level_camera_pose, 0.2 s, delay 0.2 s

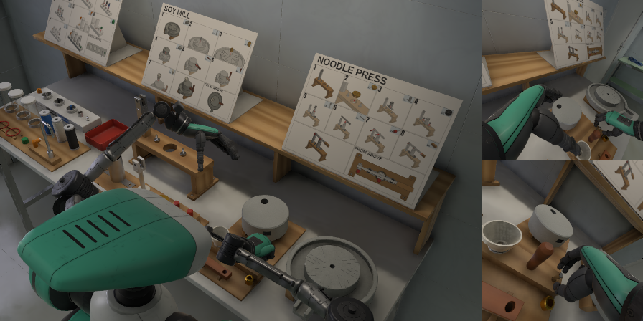R 46 1064 856, 9 99 11, 62 -14 77, 26, tips 15 26 124, 24 68 125, 7 67 125, -10 40 66, -21 39 60. L -64 858 1053, 35 70 -62, -87 -1 -50, 96, tips 15 12 123, 21 -106 124, 4 -106 125, -13 -107 122, -28 -104 102. Base. Camera 1120, 0 63 78, 100 0 0
R512766464509599511562486577026t500500500i500500500m500500500r500500500l500500500 L484714513535570438413499450096t500500500i500500500m500500500r500500500l500500500 B500500500

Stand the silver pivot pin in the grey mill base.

R512767464509599511562486577025t500501500i500499500m500499500l501500500
